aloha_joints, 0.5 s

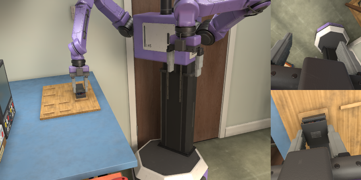R joints 144 19 9 113 -28 -33 -18, 491 -241 57, 13 6 -99, 79 -61 6, 47. L joints 152 52 35 99 -25 -103 61, 489 327 250, 0 0 -100, 0 -100 0, 94. Torso joints 697. Camera 1266 699 526, -74 -56 -38, -59 80 -4
[2.650, 0.907, 0.608, 1.734, -0.440, -1.800, 1.060, 1.00, 2.505, 0.337, 0.163, 1.970, -0.484, -0.584, -0.310, 0.50, 0.697]

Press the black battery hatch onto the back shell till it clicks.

[2.649, 0.905, 0.608, 1.734, -0.439, -1.800, 1.060, 1.00, 2.464, 0.403, 0.187, 1.906, -0.430, -0.700, -0.350, 0.40, 0.697]
